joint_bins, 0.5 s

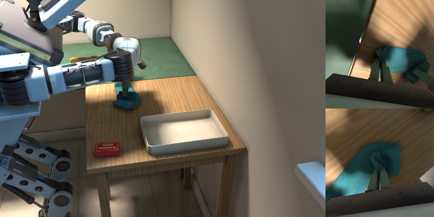R joints 125 -7 -99 76 -82 98 -72, 452 61 40, -12 -27 -96, -41 -86 29, 5. L joints 115 60 -91 122 87 -66 70, 451 201 19, 7 -32 -94, 15 -93 33, 6. Torso joints 305. Base. Camera 294 -1253 756, 21 83 -52, 97 -25 0

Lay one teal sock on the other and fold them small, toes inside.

125 123 125 121 126 127 124 1 128 128 128 128 128 128 128 3 128 128 128 128
